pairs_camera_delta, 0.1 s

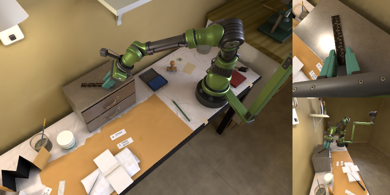R -165 -62 913, -60 46 65, 0 -82 58, 23. Camera 921, 0 -58 -82

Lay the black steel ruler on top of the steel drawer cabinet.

position x=+0 y=+1 z=+0 rotation rx=+0.0 ry=-0.1 rz=+0.0 grip=+12
